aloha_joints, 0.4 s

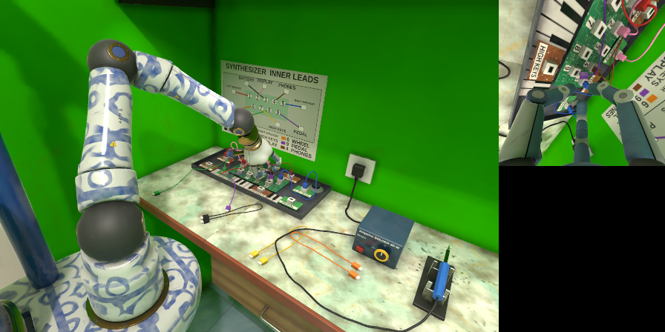R joints -67 40 -69 117 84 31 -62, 592 112 970, 58 7 -82, 81 12 58, 23, tips 0 -20 147, 17 10 147, -17 10 147. Torso joints 524. Base. Camera -34 -445 1427, 61 63 -47, 73 -68 3
[-1.164, 0.704, -1.200, 2.034, 1.462, 0.548, -1.085, 0.16, 0.000, -0.020, 0.147, 0.017, 0.010, 0.147, -0.017, 0.010, 0.147, 0.524, 0.000, 0.000, 0.000]

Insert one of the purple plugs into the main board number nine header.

[-1.106, 0.788, -1.238, 1.869, 1.211, 0.764, -0.985, 0.16, 0.000, -0.019, 0.147, 0.017, 0.009, 0.147, -0.017, 0.009, 0.147, 0.524, 0.000, 0.000, 0.000]
